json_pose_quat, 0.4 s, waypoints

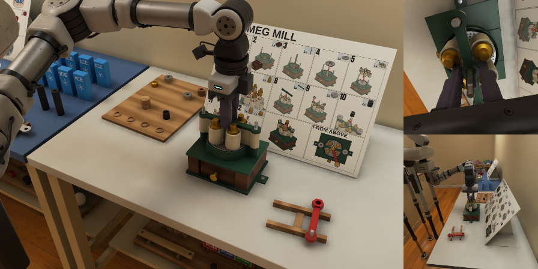R 589 -357 147, 0 0 -100, 99 -17 0, 24. Base. Camera -114 -543 645, 75 27 -60, 33 -95 -1
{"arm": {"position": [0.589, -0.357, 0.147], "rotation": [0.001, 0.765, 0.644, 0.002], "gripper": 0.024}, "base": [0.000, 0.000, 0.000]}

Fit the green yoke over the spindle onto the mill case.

{"arm": {"gripper": 0.040}}
